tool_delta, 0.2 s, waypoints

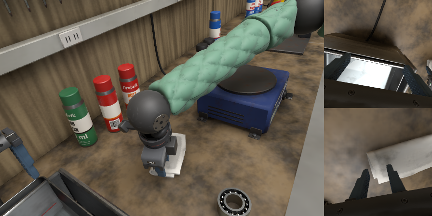R -47 462 388, 4 99 16, 22 -17 96, 36. L -279 265 181, 0 100 0, 58 0 82, 110. Camera 499, -6 58 81, 99 11 0

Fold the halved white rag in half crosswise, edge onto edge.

R499497513500500500500 L500500499500500500500
